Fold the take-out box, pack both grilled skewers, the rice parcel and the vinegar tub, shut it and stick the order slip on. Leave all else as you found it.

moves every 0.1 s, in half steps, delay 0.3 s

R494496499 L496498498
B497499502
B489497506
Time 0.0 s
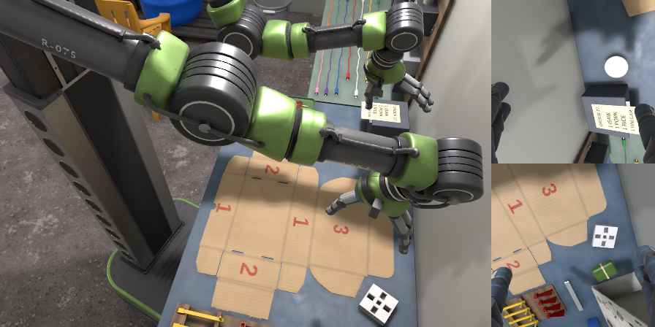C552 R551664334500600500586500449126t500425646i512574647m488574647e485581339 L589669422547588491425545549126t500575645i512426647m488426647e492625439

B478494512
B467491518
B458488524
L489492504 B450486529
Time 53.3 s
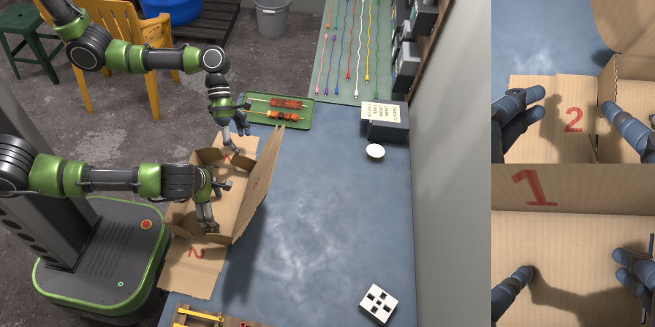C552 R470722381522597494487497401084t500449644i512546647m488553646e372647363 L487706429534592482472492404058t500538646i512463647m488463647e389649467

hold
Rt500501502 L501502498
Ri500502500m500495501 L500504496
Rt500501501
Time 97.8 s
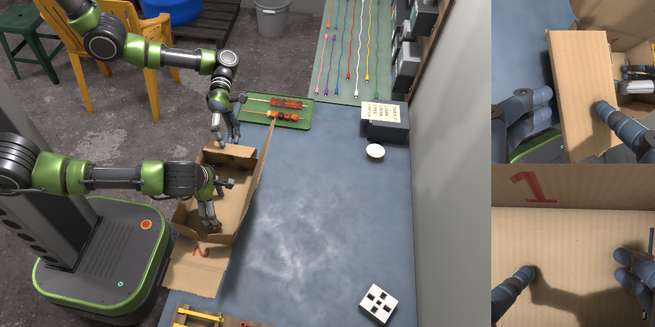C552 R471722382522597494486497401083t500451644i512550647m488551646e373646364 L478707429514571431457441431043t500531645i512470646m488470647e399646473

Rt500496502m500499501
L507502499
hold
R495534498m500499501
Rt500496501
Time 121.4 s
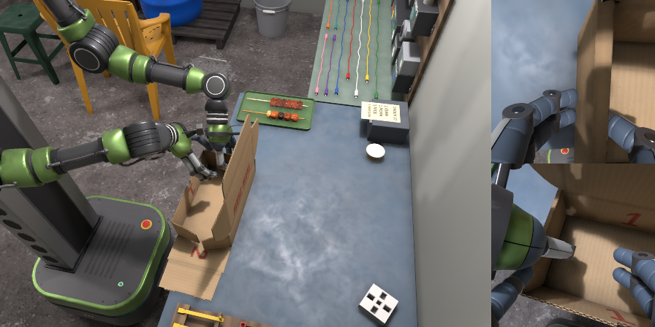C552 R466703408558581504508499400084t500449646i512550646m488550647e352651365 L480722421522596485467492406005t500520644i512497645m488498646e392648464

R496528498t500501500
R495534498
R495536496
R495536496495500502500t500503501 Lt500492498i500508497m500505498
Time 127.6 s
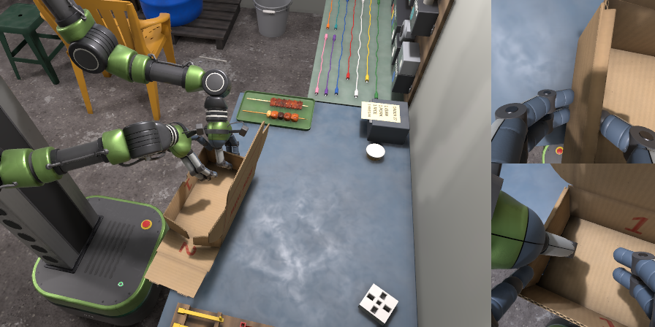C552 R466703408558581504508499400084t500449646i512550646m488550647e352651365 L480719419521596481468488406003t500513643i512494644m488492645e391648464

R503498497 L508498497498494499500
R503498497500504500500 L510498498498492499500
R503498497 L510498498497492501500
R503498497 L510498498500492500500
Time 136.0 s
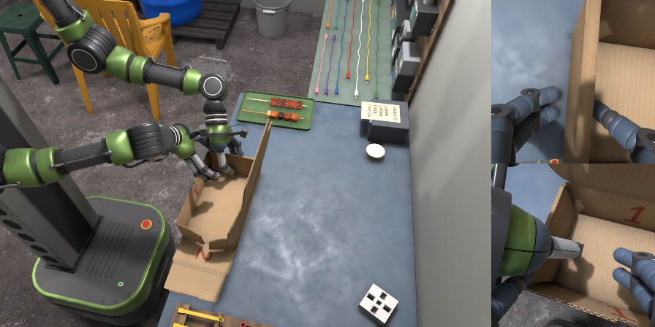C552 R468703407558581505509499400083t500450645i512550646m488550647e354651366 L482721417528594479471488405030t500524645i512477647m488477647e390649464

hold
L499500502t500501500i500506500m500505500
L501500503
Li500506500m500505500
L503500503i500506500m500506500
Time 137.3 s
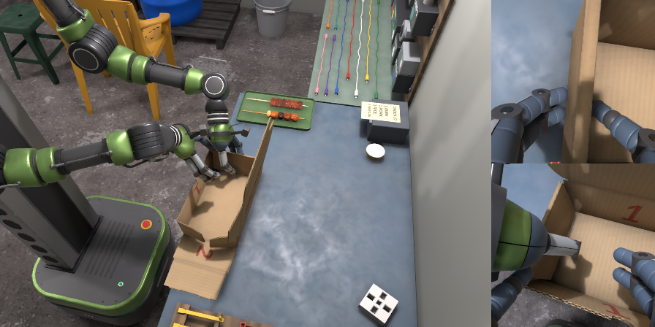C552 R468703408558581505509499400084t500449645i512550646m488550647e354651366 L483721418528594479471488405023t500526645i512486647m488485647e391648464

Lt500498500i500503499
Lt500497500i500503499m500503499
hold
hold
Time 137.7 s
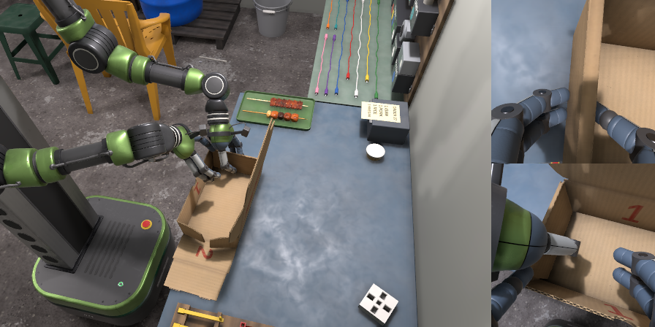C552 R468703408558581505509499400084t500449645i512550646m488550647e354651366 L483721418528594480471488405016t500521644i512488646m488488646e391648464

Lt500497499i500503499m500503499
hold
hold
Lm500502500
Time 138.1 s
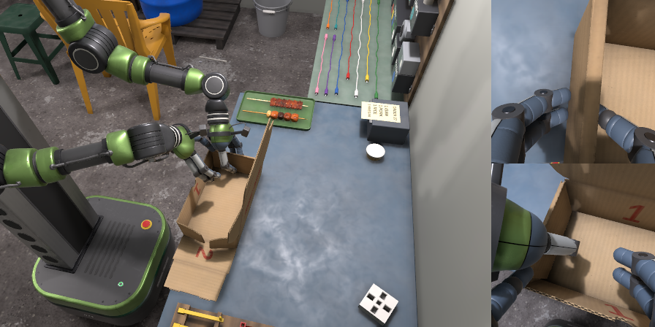C552 R468703408558581505509499400084t500449645i512550646m488550647e354651366 L483721418528594480471488405014t500520645i512490646m488489646e391648464

hold
R500500500 L499498502t500495499i500504499m500504499
R501500498 Lt500492498i500506498m500506498
R503500499 L500498504
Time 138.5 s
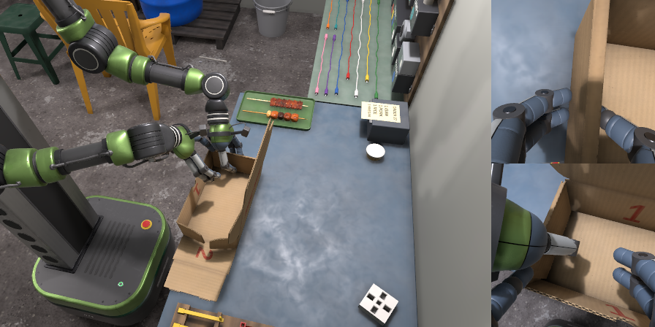C552 R468703408558581505509499400084t500449645i512550646m488550647e354651366 L483721418528594480471488405012t500520644i512490646m488490645e391648464

R503502497 Lt500493498i500506498m500506498
L500498504
R501500498
L499498502t500494498i500505499
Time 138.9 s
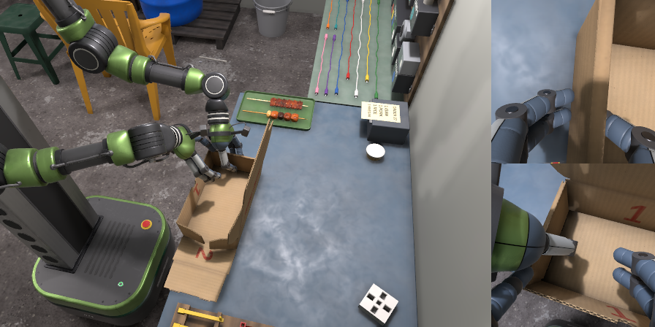C552 R469703407558581505509499400084t500449645i512550646m488550647e354651366 L483721419528594480471488405006t500516644i512493645m488492645e391648464

Lt500493498
Lm500505499
hold
Lt500492497i500506498m500506498
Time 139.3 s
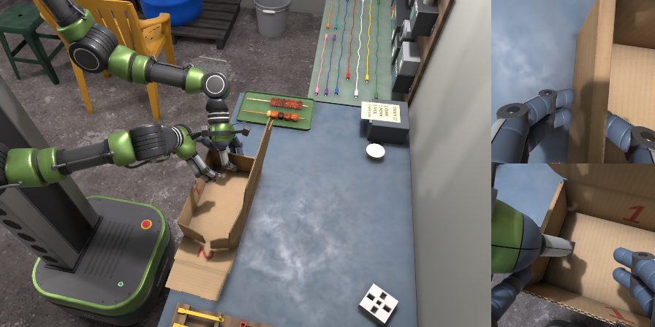C552 R469704407558581505509499400085t500448645i512550646m488550647e355651366 L483721419528594480471488405005t500516644i512494646m488493645e391648464

Rt500502500
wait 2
R500504500
R503508499
R503516499
R501522498
R497530497
R496536494
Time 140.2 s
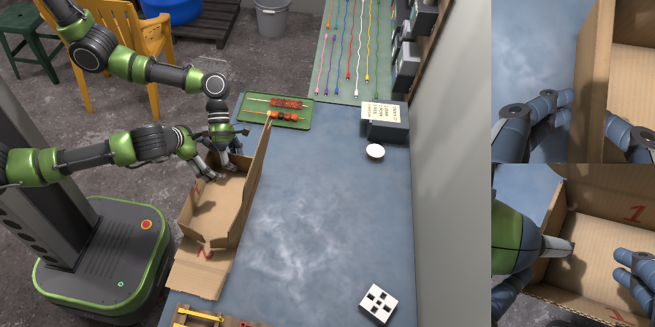C552 R469704407558581505510499400084t500449645i512550646m488550647e355651366 L483721419528594480471488405005t500516644i512494646m488493646e391648464

R494540493t500504501
R494542495
R494540495t500507502
R493540497
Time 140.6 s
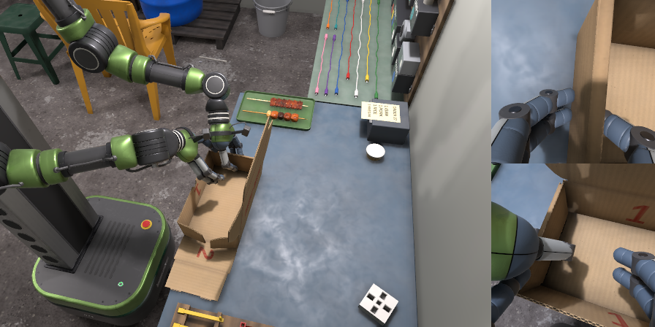C552 R470706407559580507509502400087t500446644i512550646m488550647e356651366 L483721419528594480471488405005t500516644i512494646m488493646e391648464

R493540497t500508502
Rt500509502
Rt500509502
Rt500510502
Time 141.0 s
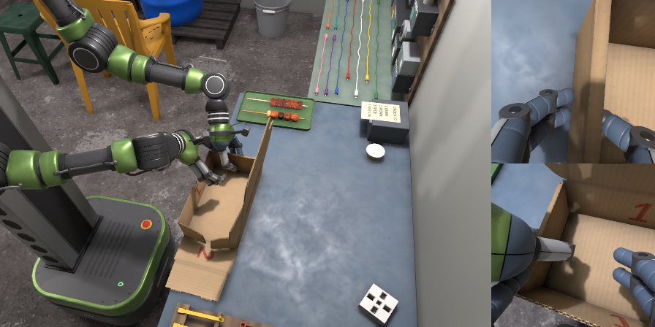C552 R470707407560580510510505401088t500445644i512550646m488550647e356651366 L483721419528594480471488405005t500516644i512493646m488493646e392648464

Rt500510503 Li500508496m500507497
Rt500511503
hold
Rt500511502
Rt500511502 Lt500496499i500504499m500503499
Rt500512502 Lt500499500i500500501m500500501
Lt500502500i500498500m500498500
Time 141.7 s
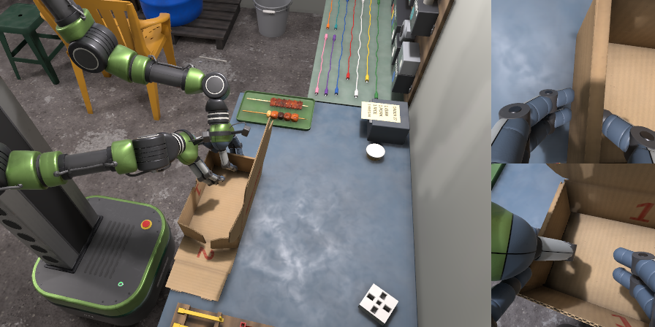C552 R470707408560580511510506401086t500447645i512550646m488550647e356651366 L483721419528594480471488405005t500516644i512494646m488493646e392648464

Rt500512502 Lt500503499i500498499m500497499
Rt500512502 Lt500504500i500497499m500496499
Rt500513501 Lt500503500i500497500
Li500494500m500494500
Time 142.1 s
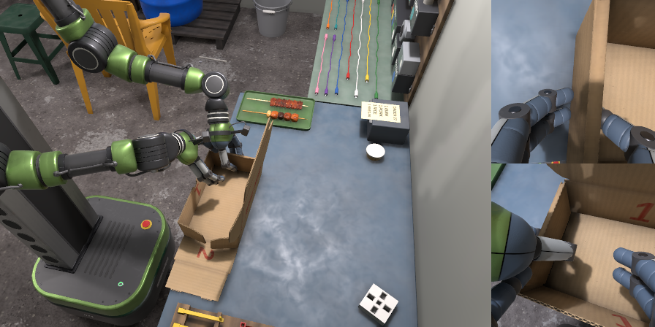C552 R470706408560580511510506401086t500447646i512550646m488550647e356651366 L483721419528594480471488405009t500518645i512492647m488491647e391648464

Lt500500501i500492500m500494500
Lt500498501m500495501
hold
hold
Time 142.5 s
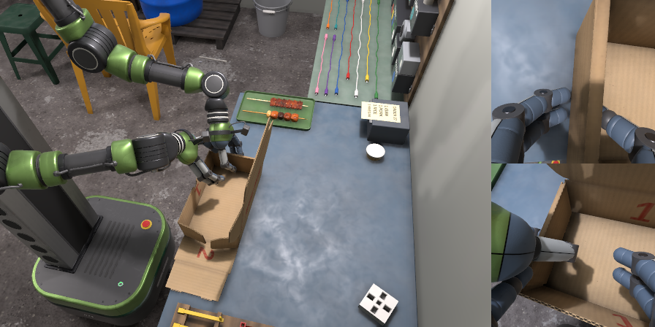C552 R470706408560580511510506401085t500448645i512550646m488550647e356651366 L483721419528594479471488405016t500521644i512488646m488486646e391648464

Lm500499500
hold
hold
Rt500513501
hold
Rt500513502 L504504500
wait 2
L503502499
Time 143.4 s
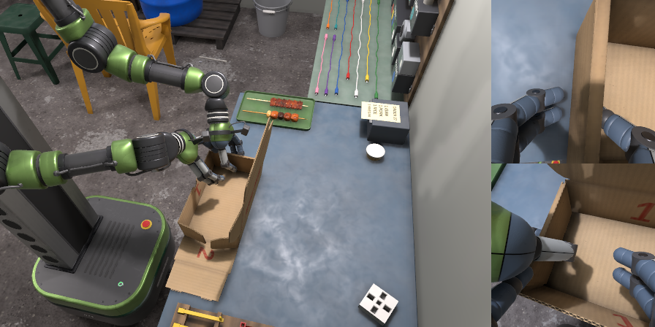C552 R470706408560580511510506401084t500449645i512550646m488550647e356651366 L483721419528594479471488405020t500519645i512482646m488482647e391648464

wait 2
Rt500514501 L500500496
L500494491
L500472491
L502448495
L504426495
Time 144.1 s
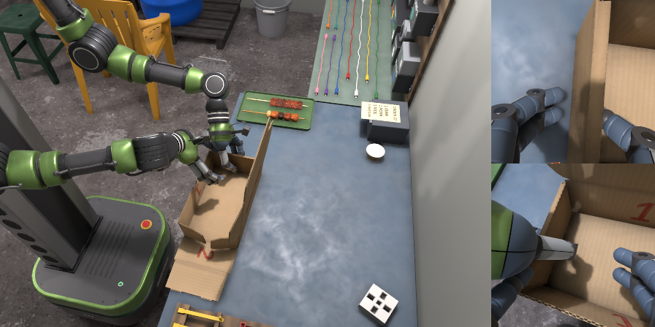C552 R470706408560580511510506401085t500448646i512550646m488550647e356651366 L483721419528594479471488405020t500519645i512482646m488482647e392648464

L505414498
L507414499
L511426505
L520454513
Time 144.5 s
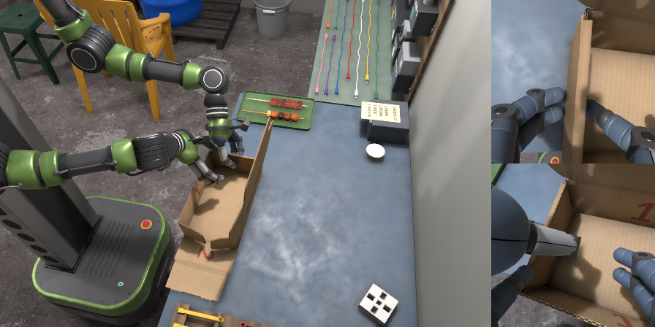C552 R470706408560580511510506401084t500449646i512550646m488550647e356651366 L483714418528594479471488405019t500519645i512482646m488482647e390649464

L526484520
L523512517
L513526510
L505526502
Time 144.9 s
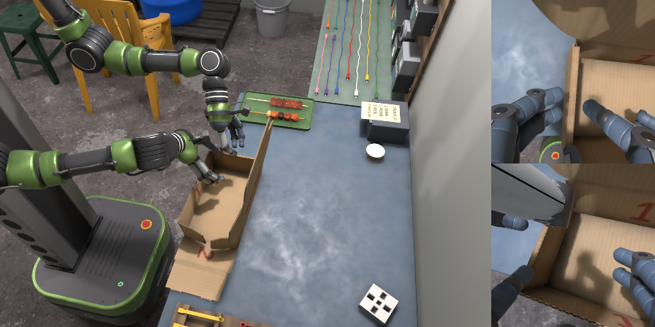C552 R470706408560580511510506401084t500449646i512550646m488550647e356651366 L485700419528594480471488405019t500519645i512482646m488482647e391648465

hold
Rt500513501
hold
hold
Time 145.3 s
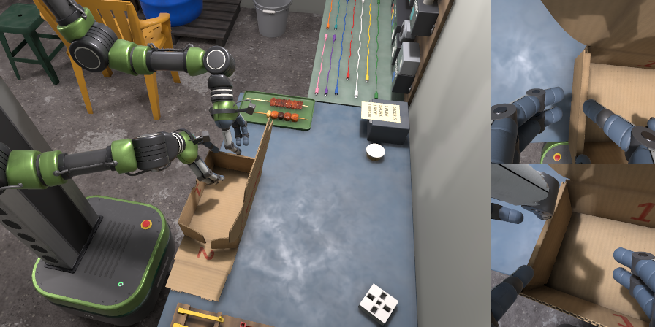C552 R470706408560580511510506401084t500449646i512550646m488550647e356651366 L487703421528594479471488405019t500519645i512482646m488482647e392648465

L501510498
L501516498
L501522498
L503522499
L503522499
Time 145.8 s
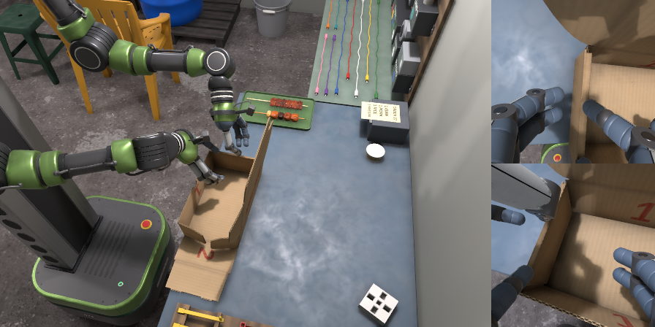C552 R470706408560580511510506401084t500449645i512550646m488550647e356651366 L487704421528594479471488405019t500519645i512482646m488482647e393648465

L502524501t500501500
L502528501t500501501
L502530501
Lt500502502
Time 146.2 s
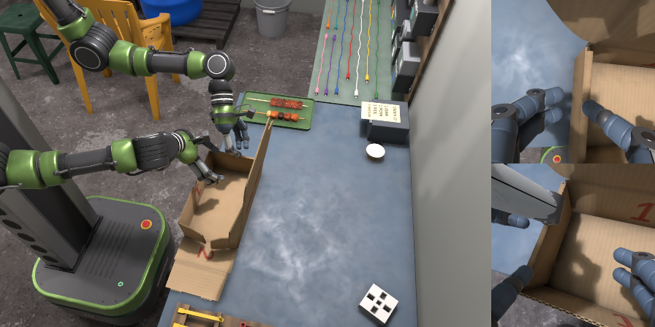C552 R470706408560579510510506401084t500449645i512550646m488550647e356651366 L487706421528594479471487405019t500518645i512482646m488482647e393648465

hold
hold
L503532503t500503503
L503534503
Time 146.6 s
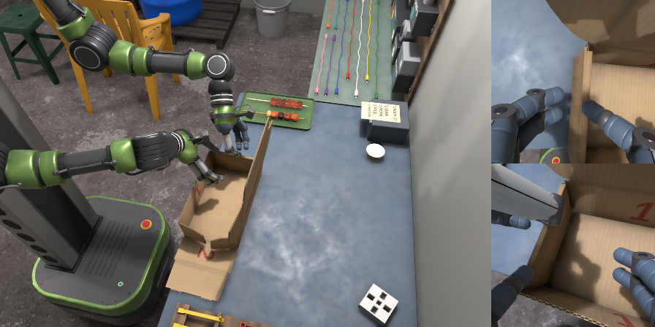C552 R470706408560579510509505401084t500449646i512550646m488550647e356651366 L487707421529593478471486405019t500518644i512482646m488482647e393648465

L503536503
L501536503t500503503
L501538503
hold
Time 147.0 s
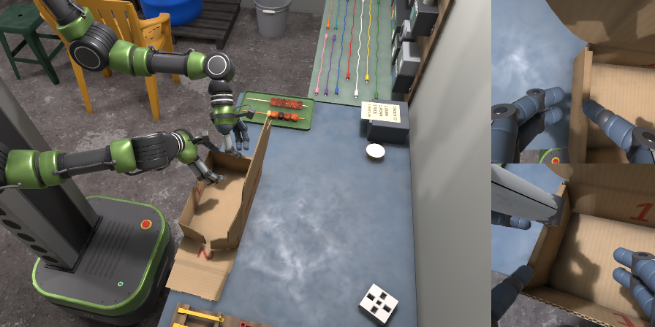C552 R470706408560579510509505401084t500449646i512550646m488550647e356651366 L487707421529593477471486405019t500519645i512482646m488482647e393648465

hold
Lt500503504
hold
Lt500504504
hold
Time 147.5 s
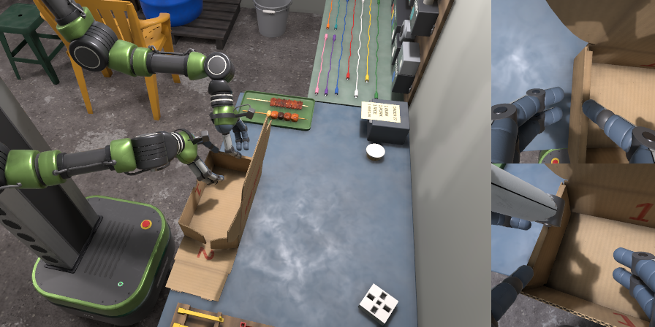C552 R470706408560579510509505401084t500449646i512550646m488550647e356651366 L487707421529593477471486405019t500518645i512482646m488482647e393648465

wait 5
Lt500505502
Rt500514500
hold
hold
L502538501
Rt500513501 Lt500504503
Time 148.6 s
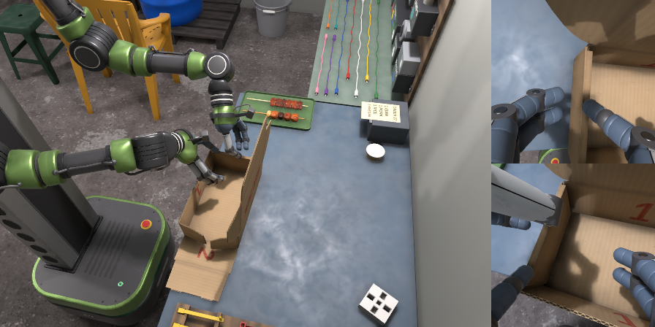C552 R470706408560579510509505401084t500449645i512550646m488550647e356651366 L487707421529593477471485405020t500519645i512482646m488482647e393648465

R495534491t500505501i500491500m500491500 L502532501t500514503i500491500m500491500
R496520494t500502501i500488500m500488500 L502520501t500526502i500482500m500482500
R497508497i500488500m500488500 L502508501t500538500i500475500m500475500
R497496501t500502501i500488500m500488500 L503488499t500542495i500475500m500475500
R489482491t500506501i500499500m500499500 L500454500t500515498
R475466472t500518500i500493499m500493499 L493434501t500499500
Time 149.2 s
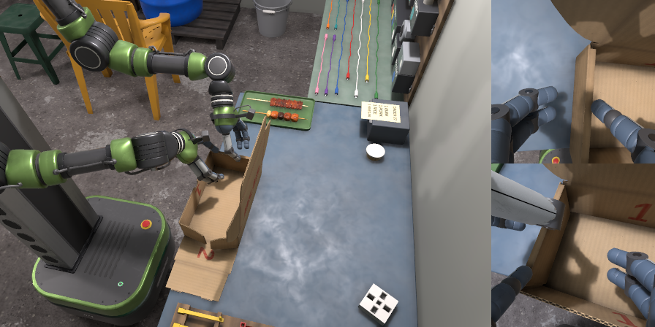C552 R470706408559580509509504400077t500447645i512542647m488541647e356651366 L487709421528594478471486405046t500535647i512471647m488471647e393648465

R460452447496502500500t500530497i500485497m500485497 L488430484503502497500t500490501
R448448424499506502500t500539490i500473493m500473493 L477442453509506495500
R440460403504514506500t500534488i500472492m500472492 L470466416514510493500
R435476386506526511500t500496502i500505502m500506502 L465488392518512493500t500498500
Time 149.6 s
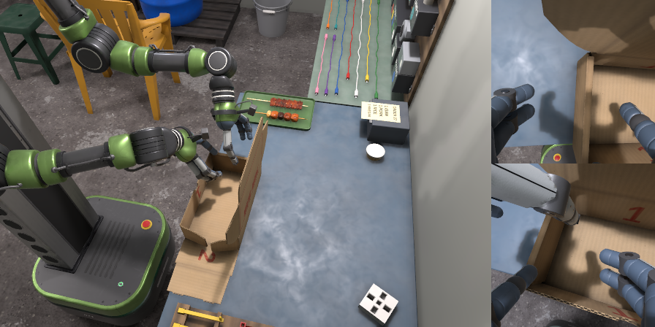C552 R467702404558581505509500400052t500463645i512531646m488531646e352651365 L487700421528594480471488405086t500555646i512451647m488451647e392648465

R429490374511534516500t500482507i500517505m500517505 L465502388519512491500
R426496371512538518500i500519506 L467508398517512492500
R427498369512540518500 L474508425511508494500
R426498371512542518500 L484504458
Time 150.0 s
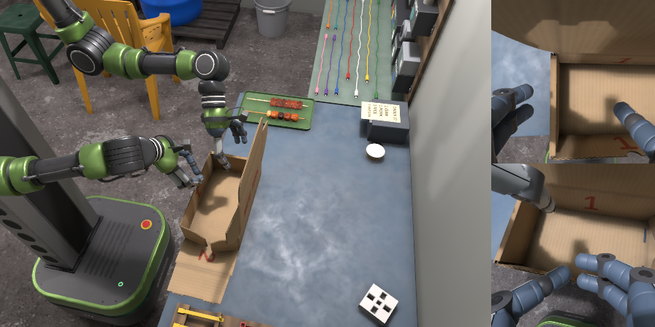C552 R458696388555584502500503400015t500484640i512515643m488516643e343652363 L483696408530594486466497406084t500552645i512451647m488451647e391648462

R426498371512542518500 L494500484501502498500
R428498372511540520500 L497500497
R435498381510538517500
R445500399509532515500
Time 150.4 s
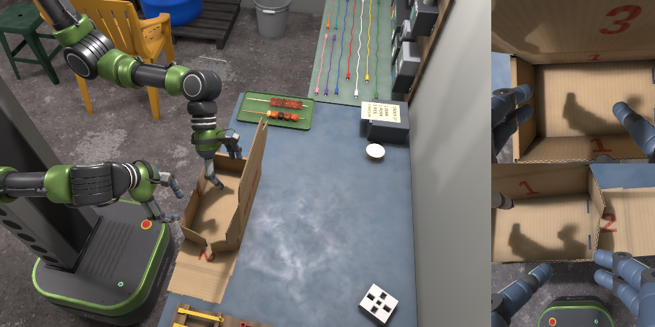C552 R446696366546589497476509403043t500469645i512529647m488530646e332652363 L479697396533594491462504408083t500551645i512451647m488451647e391648457

R460500427506522511500
R477500459
hold
hold
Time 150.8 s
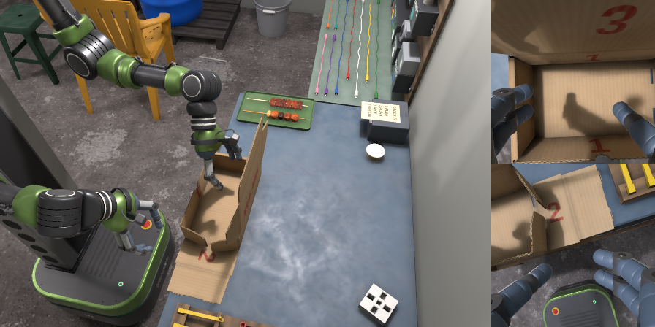C552 R435696346536593495456512411044t500469645i512529647m488530646e328651367 L479697395533594490461504408083t500551645i512451647m488451647e391647457

R499500502498502499500
hold
hold
R497500501500500500500
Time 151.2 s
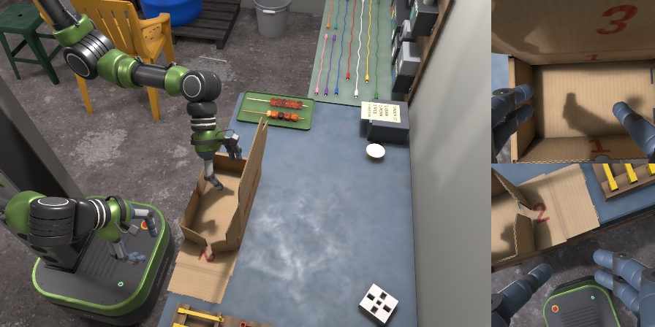C552 R434696343534594494453512412044t500469645i512529647m488530646e329651368 L479697395533594490462504408083t500551645i512451647m488451647e391647457

hold
hold
L497498501
L497498503
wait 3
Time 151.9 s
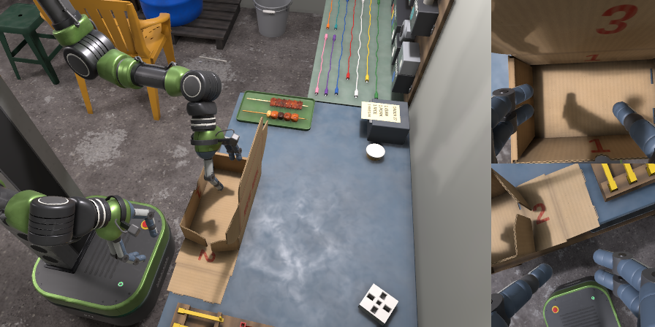C552 R434696343534594494453511413044t500469645i512529647m488530646e328651368 L479697395533594490462504408083t500551645i512451647m488451647e391648457

L498532499502500505500
L500566496504498511500
L501600494504498515500
L501614494505496518500
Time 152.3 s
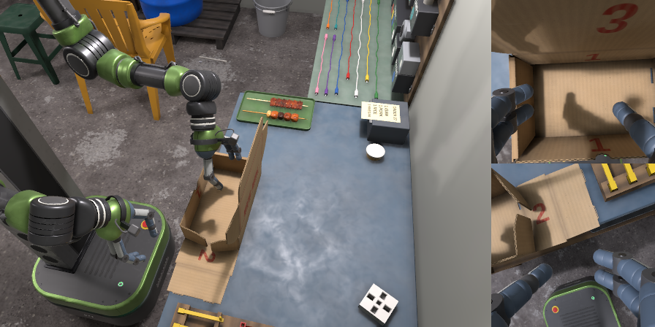C552 R434696343534594494453511413044t500469645i512529647m488530646e328651368 L479697396533594490462504408083t500551645i512451647m488451647e391648457

L500604496
L498584499503498508500
L497558501
L496536500502500501500
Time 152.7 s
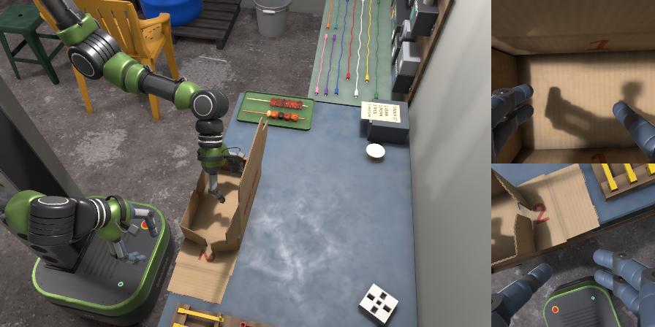C552 R434696343534594494453511413044t500469645i512529647m488530646e328651368 L479714395524597494463503407083t500551645i512451647m488451647e396646454

L485520504
L472520509
L459520513t500501501
L455520513
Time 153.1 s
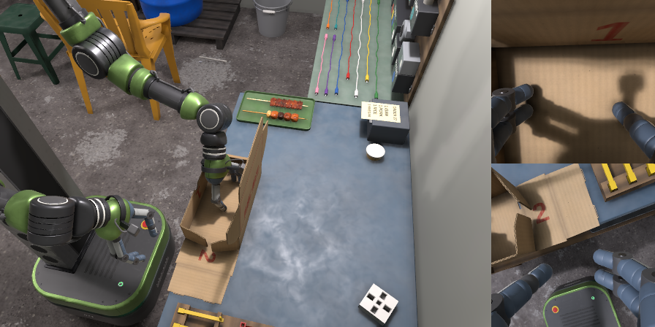C552 R433696343534594494453511413044t500469645i512529647m488530646e328651368 L480722394523597494463503407083t500550645i512451647m488450646e400644452

L462524511505500502500
L474530510506500501500m500502501
hold
L485532509508502501500
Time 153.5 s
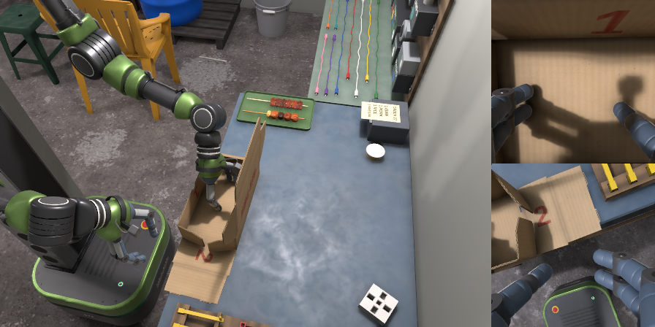C552 R434696343534594494453511413044t500469645i512529647m488530646e328651368 L475722395523597494463503407085t500552645i512451647m488449646e396645454

Lm500503501
hold
Lt500498501
Lm500504501
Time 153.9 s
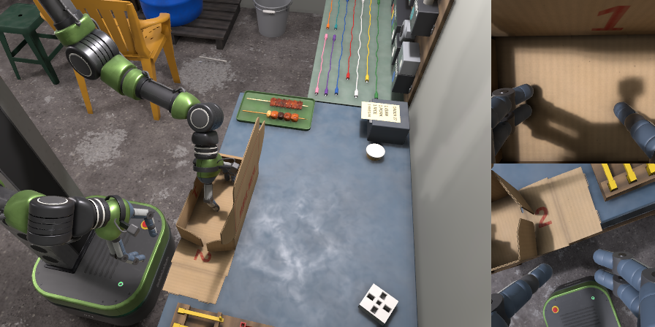C552 R433696343534594494453511413044t500469645i512529647m488530646e328651368 L475722395524597494464503407085t500552645i512451647m488449646e395646454

L485528509
L485520509
L483514510
L478510510t500497501m500505501
L475508511
L474508510
L476508509
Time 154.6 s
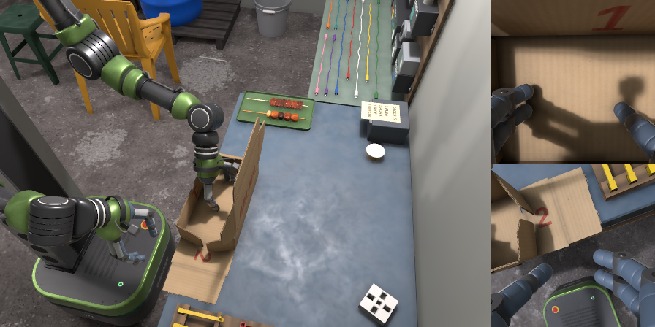C552 R433696343534594494453511413044t500469645i512529647m488530646e328651368 L474722395523597495464503407085t500552645i512451647m488449647e394646454

Lt500497501m500501500
L489514506t500497501m500498500
L491520505m500497499
L491526505
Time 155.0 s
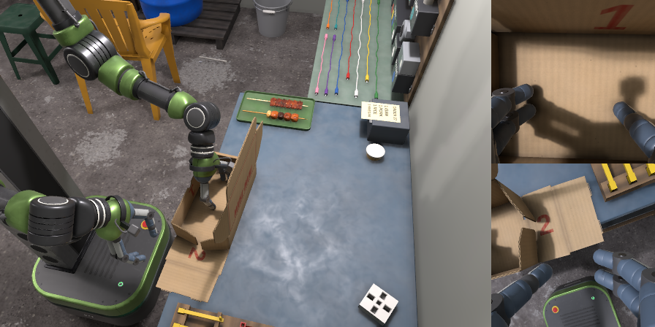C552 R433696343534594494453511413044t500469645i512529647m488530646e328651368 L472721396523597495464504407082t500551646i512451647m488453647e392647455

L493530506
L493532506
hold
Lt500499501m500499501
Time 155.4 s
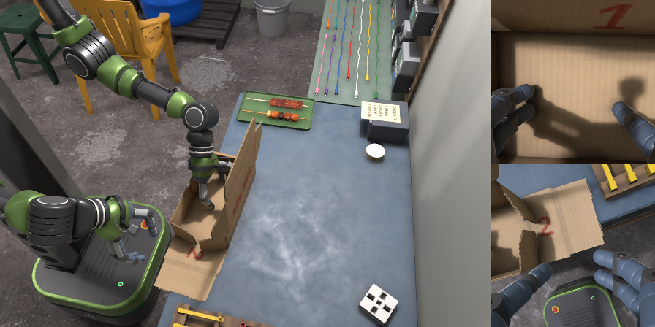C552 R433696343534594494453511413044t500469645i512529647m488530646e328651368 L471722396523597494463503407082t500550646i512451647m488451647e391647456

L492532507t500500501m500499501
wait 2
R493526506499506497500 Lt500501501
R484554511499514493500
R476584515499518488500
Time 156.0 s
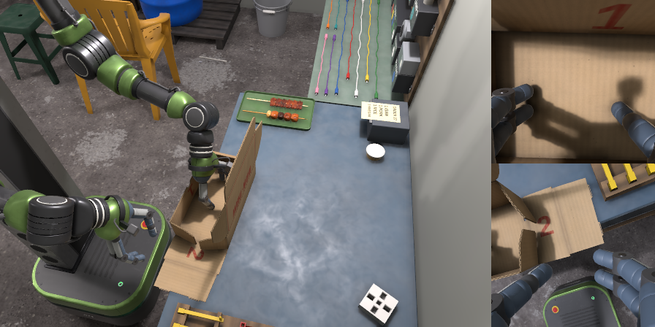C552 R433696343534594494453512413044t500469645i512529647m488530646e328651368 L471722396522597494463503407082t500550646i512451647m488450646e392647455

R471598516497520483500 Lm500498501
R477602512499518478500 Lt500502500
R484602506502516475500
R494598499506514472500
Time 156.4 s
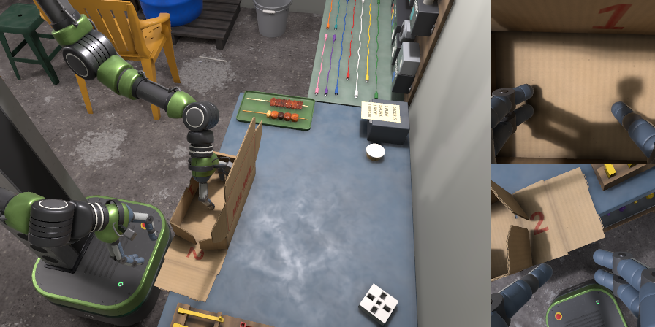C552 R430705345538592491447513416044t500469645i512529647m488530646e323650370 L471722396522597494463503407082t500550646i512451647m488451646e392647455

R498592495507514470500 Lt500502501m500497502
R501584494506512472500
R503574493507510475500
R514558489506504476500 Lt500503501m500497501
